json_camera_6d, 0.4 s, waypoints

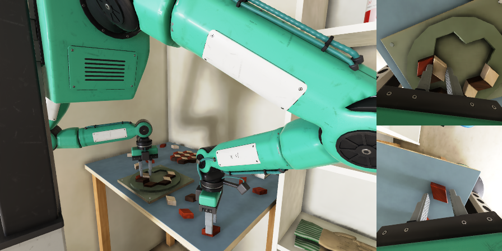R 69 295 619, 0 98 22, -33 21 -92, 42. L -193 215 933, 0 98 21, 96 -6 26, 28. Camera 452, 0 -98 -21
{"right": {"position": [0.069, 0.295, 0.619], "rotation": [0.945, 0.067, -0.320, -0.327, 0.206, -0.922], "gripper": 0.042}, "left": {"position": [-0.193, 0.215, 0.933], "rotation": [-0.266, -0.206, 0.942, 0.964, -0.060, 0.259], "gripper": 0.028}}

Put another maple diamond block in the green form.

{"right": {"position": [0.069, 0.301, 0.620], "rotation": [0.945, 0.067, -0.320, -0.327, 0.206, -0.922], "gripper": 0.042}, "left": {"position": [-0.194, 0.216, 0.933], "rotation": [-0.266, -0.207, 0.942, 0.964, -0.061, 0.258], "gripper": 0.000}}
